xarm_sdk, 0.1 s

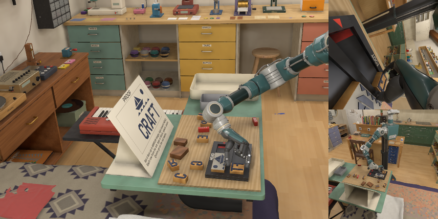R 397 -321 900, 39 40 -83, -69 72 2, 38, tips 14 10 124, 15 82 125, 6 45 62, -10 43 56, -22 42 51. Base. Camera 1283 645 1762, -46 -78 -43, -84 54 -6
arm.set_servo_cartesian([396.6, -320.8, 899.8, 178.6, 34.0, -137.0])
arm.set_gripper_position(341)
arm.move_thumb(14.2, 10.2, 124.0)
arm.move_index(15.1, 82.1, 125.4)
arm.move_middle(6.4, 45.3, 62.3)
arm.move_ring(-10.3, 42.9, 55.7)
arm.move_little(-21.8, 41.5, 50.7)
base.move(0.0, 0.0, 0.0)

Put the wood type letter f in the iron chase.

arm.set_servo_cartesian([396.7, -320.8, 902.3, 178.5, 34.0, -137.1])
arm.set_gripper_position(362)
arm.move_thumb(15.9, 7.5, 124.0)
arm.move_index(15.2, 82.4, 125.4)
arm.move_middle(6.4, 44.5, 63.0)
arm.move_ring(-10.4, 42.6, 56.6)
arm.move_little(-21.3, 41.5, 50.7)
base.move(-0.1, 0.0, 0.0)
